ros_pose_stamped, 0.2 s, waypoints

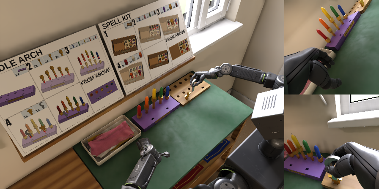R 573 -271 152, 1 77 -64, 100 0 1, 4, tips 13 33 103, 19 49 105, 5 49 105, -9 35 47, -18 35 43. L 467 186 69, 15 -7 -99, -87 45 -17, 38, tips 13 -14 105, 18 -64 105, 3 -64 105, -10 -65 102, -23 -67 92. Base. Camera 19 597 1091, 53 -45 -72, -65 -76 0
right_pose: {position: {x: 0.5729, y: -0.2713, z: 0.1522}, orientation: {x: -0.641, y: -0.640, z: -0.302, w: 0.297}}
right_gripper: {position: 0.0035}
right_thumb: {thumb_x: 0.0130, thumb_y: 0.0330, thumb_z: 0.1033}
right_index: {index_x: 0.0194, index_y: 0.0495, index_z: 0.1046}
right_middle: {middle_x: 0.0055, middle_y: 0.0488, middle_z: 0.1048}
right_ring: {ring_x: -0.0087, ring_y: 0.0351, ring_z: 0.0470}
right_little: {little_x: -0.0181, little_y: 0.0348, little_z: 0.0428}
left_pose: {position: {x: 0.4671, y: 0.1861, z: 0.0691}, orientation: {x: -0.518, y: 0.851, z: -0.071, w: 0.045}}
left_gripper: {position: 0.0375}
left_thumb: {thumb_x: 0.0127, thumb_y: -0.0142, thumb_z: 0.1046}
left_index: {index_x: 0.0179, index_y: -0.0643, index_z: 0.1051}
left_middle: {middle_x: 0.0034, middle_y: -0.0644, middle_z: 0.1053}
left_ring: {ring_x: -0.0105, ring_y: -0.0646, ring_z: 0.1018}
left_little: {little_x: -0.0226, little_y: -0.0670, little_z: 0.0921}
base: {forward: 0.0000, left: 0.0000, turn_left: 0.000}

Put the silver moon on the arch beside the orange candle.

right_pose: {position: {x: 0.5716, y: -0.2288, z: 0.1498}, orientation: {x: -0.640, y: -0.641, z: -0.302, w: 0.298}}
right_gripper: {position: 0.0000}
right_thumb: {thumb_x: 0.0139, thumb_y: 0.0438, thumb_z: 0.0997}
right_index: {index_x: 0.0182, index_y: 0.0440, index_z: 0.1028}
right_middle: {middle_x: 0.0052, middle_y: 0.0434, middle_z: 0.1022}
right_ring: {ring_x: -0.0089, ring_y: 0.0353, ring_z: 0.0468}
right_little: {little_x: -0.0176, little_y: 0.0340, little_z: 0.0434}
left_gripper: {position: 0.0377}
left_thumb: {thumb_x: 0.0126, thumb_y: -0.0141, thumb_z: 0.1046}
left_index: {index_x: 0.0179, index_y: -0.0644, index_z: 0.1051}
left_middle: {middle_x: 0.0034, middle_y: -0.0645, middle_z: 0.1053}
left_ring: {ring_x: -0.0104, ring_y: -0.0639, ring_z: 0.1018}
left_little: {little_x: -0.0227, little_y: -0.0672, little_z: 0.0921}
base: {forward: 0.0000, left: -0.0001, turn_left: 0.000}
